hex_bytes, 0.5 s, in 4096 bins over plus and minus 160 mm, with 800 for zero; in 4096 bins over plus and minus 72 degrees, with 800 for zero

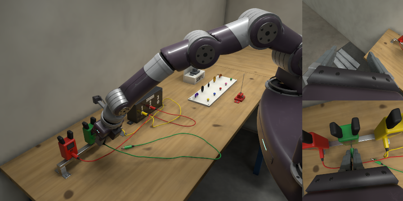R -188 546 686, -39 87 30, 60 0 80, 10. L 28 390 158, -85 53 1, 1 0 100, 94. Base. Camera 622, -1 49 87, 100 2 0

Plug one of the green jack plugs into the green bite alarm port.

83D801815800800800FFF800800800800800800000800800800
